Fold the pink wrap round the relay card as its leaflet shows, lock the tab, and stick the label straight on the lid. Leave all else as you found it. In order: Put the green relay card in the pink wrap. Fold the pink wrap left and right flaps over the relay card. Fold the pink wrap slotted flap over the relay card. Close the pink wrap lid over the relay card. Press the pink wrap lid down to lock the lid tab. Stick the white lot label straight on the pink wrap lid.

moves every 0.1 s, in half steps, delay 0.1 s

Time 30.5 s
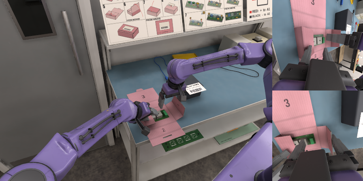C543 R541649383499600504594500535090e625576379 L519647365555570545576436507041e452583269

R431492476493500507500e448496503
R434502476497500509500e449498501
R440514479499500504500e449502501
R451524484500500500500 L499512499497500500500
R470536491503500494500
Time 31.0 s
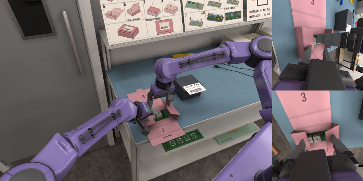C543 R527648378496600498594504535090e612576380 L519647365555570545576436507041e452583269

R486542498504500493500
R496536502
L499512499
hold
hold
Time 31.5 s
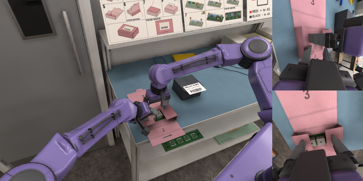C543 R524653377499600500594501534090e605577380 L519647365555570545576436507041e452583269

hold
L505496466501502501460
L514482430506502500500
L523490395508502500500e482472417
R501510501 L524502388511502500500e484478416
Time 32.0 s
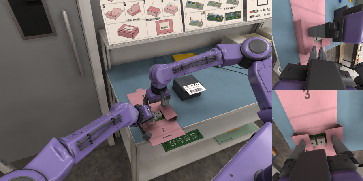C543 R524654377498600499594502535090e606577380 L521646358556569546576435505000e451582265

L525532386511502500500
L524550393511504500500
L523572409510504498500
L519586430510504498500
L506588470
